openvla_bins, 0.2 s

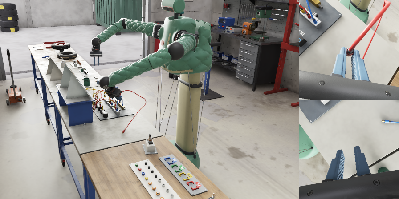R -498 -330 2786, 0 100 6, -100 1 -8, 21. L -218 -6 2131, 35 51 79, 83 23 -52, 12. Base. Camera 1866, 2 -92 -38

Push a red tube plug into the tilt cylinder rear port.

128 128 128 128 128 128 49 128 133 157 135 92 108 0 128 128 128
